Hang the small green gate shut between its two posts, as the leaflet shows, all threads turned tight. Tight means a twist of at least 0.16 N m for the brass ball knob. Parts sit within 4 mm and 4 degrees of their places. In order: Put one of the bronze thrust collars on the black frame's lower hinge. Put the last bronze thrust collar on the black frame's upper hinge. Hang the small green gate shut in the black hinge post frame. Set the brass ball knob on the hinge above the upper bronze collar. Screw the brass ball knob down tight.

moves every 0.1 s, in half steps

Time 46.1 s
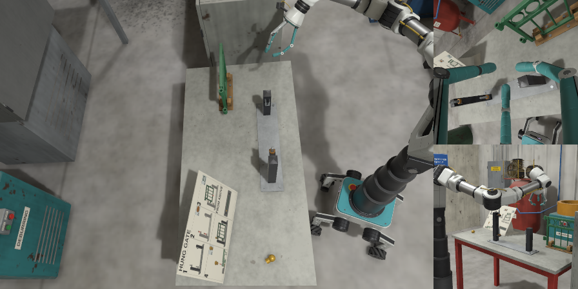C564 R521787499440569461558572538036t500476700i521512699m479512699e648767516

B517460494
B514467495
B511475496
B508483497
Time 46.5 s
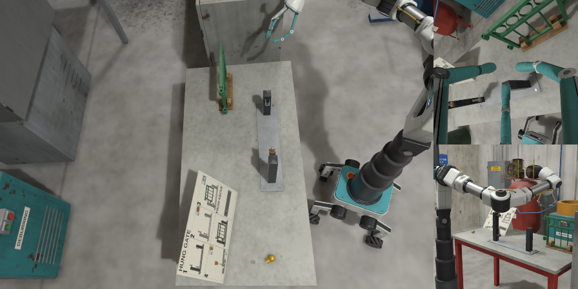C564 R523787521439569462559572537036t500476700i521512699m479512699e649767532

B504492499
hold
hold
hold
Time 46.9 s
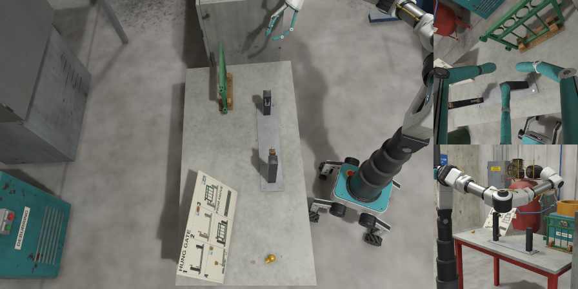C564 R523787522439569462559572537036t500476700i521512699m479512699e649767534

hold
hold
hold
hold
